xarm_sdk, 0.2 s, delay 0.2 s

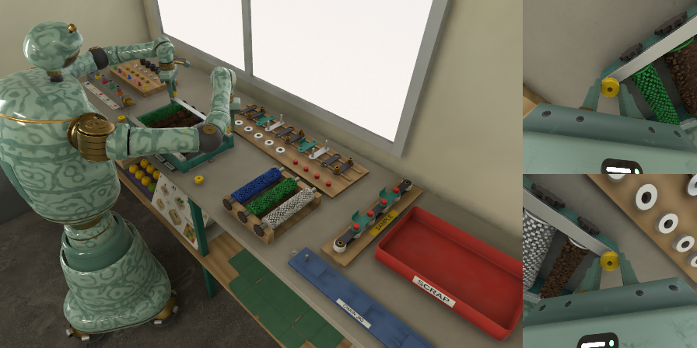R 574 -203 87, -1 -1 -100, 76 -65 0, 31. L 576 197 87, 0 -1 -100, -76 -65 0, 31. Base. Camera -142 -1180 888, 51 56 -66, 73 -68 -2
right.set_servo_cartesian([574.0, -203.3, 86.6, 179.9, 0.6, 49.7])
right.set_gripper_position(237)
left.set_servo_cartesian([575.8, 196.6, 86.8, 179.9, -0.4, -49.4])
left.set_gripper_position(238)
base.move(0.0, 0.0, 0.0)

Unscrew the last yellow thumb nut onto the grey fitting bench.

right.set_servo_cartesian([566.0, -219.4, 108.2, 180.4, 0.2, 48.8])
right.set_gripper_position(171)
left.set_servo_cartesian([577.1, 195.9, 93.0, 179.8, -0.4, -49.8])
left.set_gripper_position(167)
